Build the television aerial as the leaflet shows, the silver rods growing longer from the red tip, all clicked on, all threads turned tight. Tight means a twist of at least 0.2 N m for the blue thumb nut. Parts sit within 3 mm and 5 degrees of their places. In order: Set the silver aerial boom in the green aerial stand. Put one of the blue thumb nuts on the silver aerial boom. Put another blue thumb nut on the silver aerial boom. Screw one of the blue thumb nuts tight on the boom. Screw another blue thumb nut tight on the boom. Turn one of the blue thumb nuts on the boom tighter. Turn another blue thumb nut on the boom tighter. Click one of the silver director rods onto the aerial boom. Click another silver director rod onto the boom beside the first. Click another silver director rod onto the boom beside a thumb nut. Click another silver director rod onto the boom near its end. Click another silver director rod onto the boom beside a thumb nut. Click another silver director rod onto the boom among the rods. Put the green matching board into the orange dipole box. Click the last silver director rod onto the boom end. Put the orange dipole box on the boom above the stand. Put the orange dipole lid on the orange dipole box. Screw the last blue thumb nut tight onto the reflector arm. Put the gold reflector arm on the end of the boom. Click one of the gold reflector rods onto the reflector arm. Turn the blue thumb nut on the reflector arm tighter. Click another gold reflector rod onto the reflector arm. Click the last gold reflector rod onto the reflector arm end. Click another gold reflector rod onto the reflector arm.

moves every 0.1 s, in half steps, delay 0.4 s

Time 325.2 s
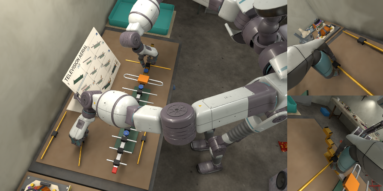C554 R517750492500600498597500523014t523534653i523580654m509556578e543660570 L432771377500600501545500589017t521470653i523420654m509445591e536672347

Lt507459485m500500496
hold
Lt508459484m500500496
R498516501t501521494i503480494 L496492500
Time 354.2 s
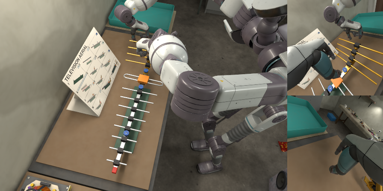C554 R505752550500600498596500527033t521522653i522594655m509555592e564650589 L512722472506599509577501436032t522478653i521406654m508446592e542629342

L481508465493500504500e510496482
L488510477e506500487
L493504488e504496495
Le501496502
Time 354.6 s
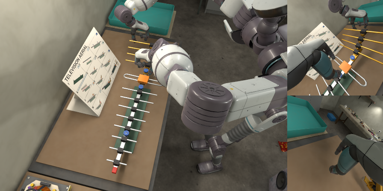C554 R505751550500600498596500528033t521522653i522594655m509555592e564650589 L508724457501600502577501436032t522478653i521406654m508446593e547627333

hold
hold
hold
hold
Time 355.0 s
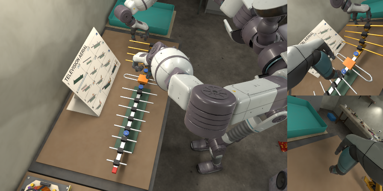C554 R505752550500600498596500528033t521522653i522594655m509555592e564650589 L507726453500600501577500436032t522478653i521406654m508446593e548627331

hold
hold
hold
hold
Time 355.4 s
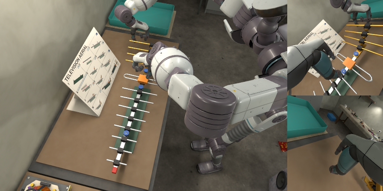C554 R505752550500600498596500528033t521522653i522594655m509555592e564650589 L507726453500600501577500436032t522478653i521406654m508446593e548627331

hold
hold
hold
hold
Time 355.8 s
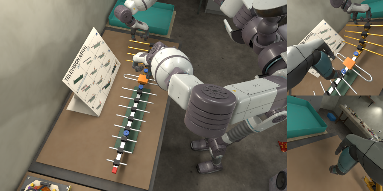C554 R505752550500600498596500528033t521522653i522594655m509555592e564650589 L507726453500600501577500436032t522478653i521406654m508446593e548627331

done
